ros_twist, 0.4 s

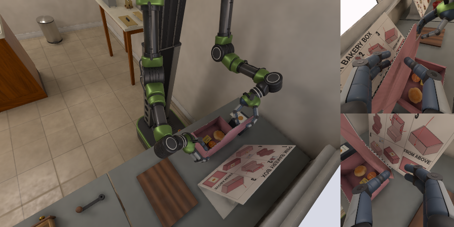R 601 -220 199, 61 58 -55, 69 -72 0, 31, tips 0 -24 146, 12 24 147, -12 23 147. L 603 -10 298, 49 -68 -54, -87 -39 -30, 28, tips 0 23 146, 12 -22 147, -12 -22 147. Base. Camera 698 -589 887, -43 42 -80, 57 81 11

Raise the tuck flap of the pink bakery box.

right_twist: {linear: {x: -0.001, y: -0.001, z: 0.000}, angular: {x: 0.00, y: 0.00, z: 0.00}}
right_gripper: {position: 0.030}
right_thumb: {thumb_x: 0.000, thumb_y: 0.000, thumb_z: 0.000}
right_index: {index_x: 0.000, index_y: 0.000, index_z: 0.000}
right_middle: {middle_x: 0.000, middle_y: 0.000, middle_z: 0.000}
left_twist: {linear: {x: 0.000, y: 0.000, z: 0.000}, angular: {x: 0.00, y: 0.00, z: 0.00}}
left_gripper: {position: 0.019}
left_thumb: {thumb_x: 0.000, thumb_y: -0.012, thumb_z: 0.000}
left_index: {index_x: 0.000, index_y: 0.014, index_z: 0.000}
left_middle: {middle_x: 0.000, middle_y: 0.014, middle_z: 0.000}
cmd_vel: {linear: {x: 0.000, y: 0.000}, angular: {z: 0.000}}
